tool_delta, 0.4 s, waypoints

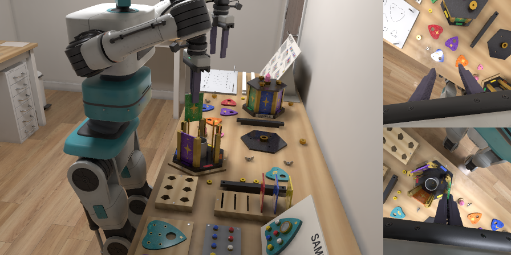R 27 470 1131, 0 100 1, -38 -1 92, 3. L 128 396 1481, -1 100 0, 56 0 -83, 61. Base. Camera 683, 2 46 89, 100 -4 0

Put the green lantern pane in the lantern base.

R500500551500500500497 B500500500
